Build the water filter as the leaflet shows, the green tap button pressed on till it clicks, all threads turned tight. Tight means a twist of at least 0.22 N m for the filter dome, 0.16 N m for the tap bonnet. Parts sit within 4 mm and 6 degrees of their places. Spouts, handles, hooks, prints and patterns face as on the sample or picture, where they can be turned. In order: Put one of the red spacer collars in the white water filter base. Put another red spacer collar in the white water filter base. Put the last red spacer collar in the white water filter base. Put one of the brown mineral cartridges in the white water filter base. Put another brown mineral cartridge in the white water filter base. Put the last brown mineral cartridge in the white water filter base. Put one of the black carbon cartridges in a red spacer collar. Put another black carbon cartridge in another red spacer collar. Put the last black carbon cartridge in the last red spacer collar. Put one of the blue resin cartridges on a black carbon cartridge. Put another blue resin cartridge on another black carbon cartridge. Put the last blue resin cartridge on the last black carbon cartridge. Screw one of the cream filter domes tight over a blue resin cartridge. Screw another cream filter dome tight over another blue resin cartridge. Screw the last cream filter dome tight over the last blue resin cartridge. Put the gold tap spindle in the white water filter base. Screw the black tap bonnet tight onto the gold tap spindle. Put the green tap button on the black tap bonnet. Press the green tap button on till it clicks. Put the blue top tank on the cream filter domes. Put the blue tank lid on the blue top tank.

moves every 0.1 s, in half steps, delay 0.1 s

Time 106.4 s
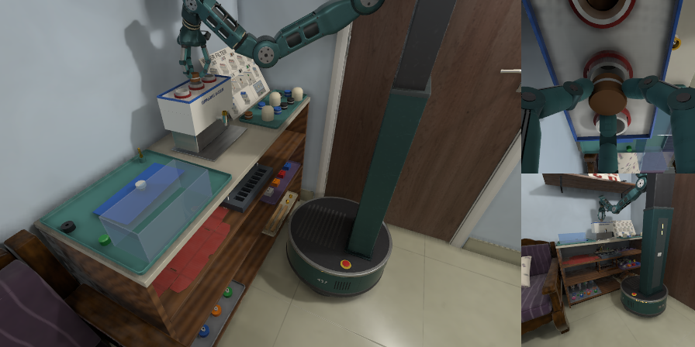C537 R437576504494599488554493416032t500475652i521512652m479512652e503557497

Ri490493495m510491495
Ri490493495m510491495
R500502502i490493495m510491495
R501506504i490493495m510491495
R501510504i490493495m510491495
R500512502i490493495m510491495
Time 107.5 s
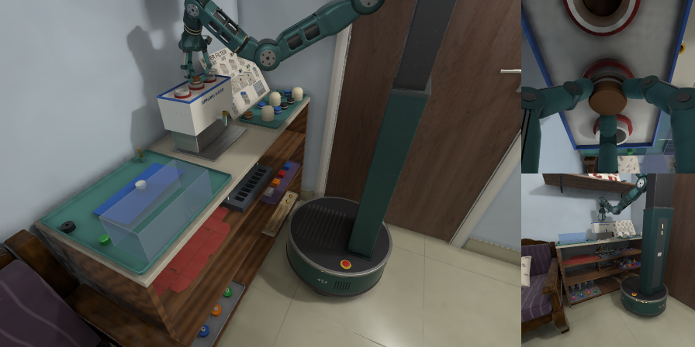C537 R438580505494599488553493416032t500475652i521512652m479512652e505560498

Ri490493495m510491495
R500500500i490493495m510491495
Ri490493495m510491495
Rt500507497i493495496m508493496
Rt500503499i497498499m503498499
Rt500499500i501500500m499500500
Rt500499500m499501500
Rt500498500i502501500m499501500
Rt500498500i502501500m498501500
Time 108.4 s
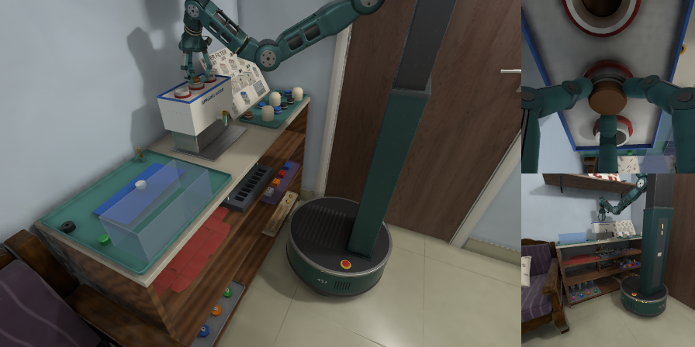C537 R438581504494599488553493416036t500474652i522513652m477513652e505560498

Rt500497500i503502500m497501500
hold
Rt500498500i503501500m498501500
hold
R500498500
R500482500
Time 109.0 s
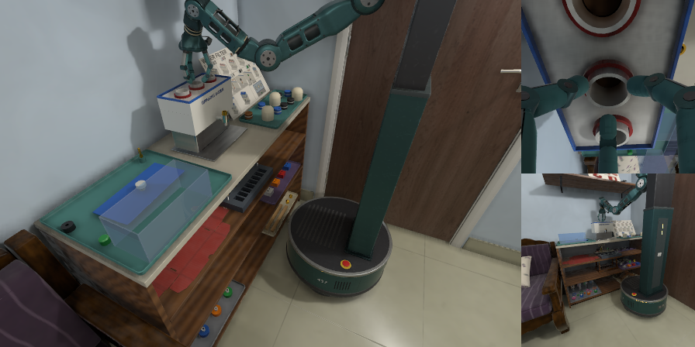C537 R438581504494599488553493416044t500470652i526515652m474515652e505560498

R502464504
R513454527502502502500
R527460553505504505500
R540486578505504505500
R550512590505506505500
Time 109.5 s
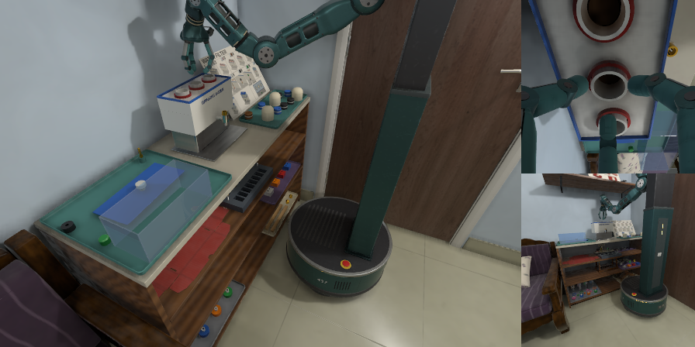C537 R440573510492599490552495415044t500470652i526515652m474515652e504558500

R553524598507508505500
R557524596507510505500
R560524591504512503500
R563530585504516501500
R566542576504520498500
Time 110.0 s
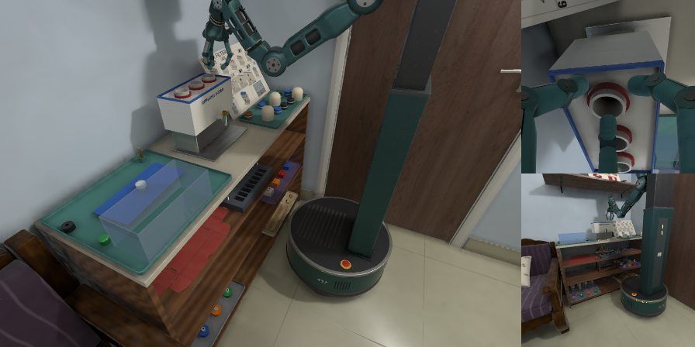C537 R454577534486599495546502411044t500470652i526515652m474515652e513570512

R567556566503522496500
R562574546501524492500
R556588527501526490500
R552596511500526488500
R547600502500524488500
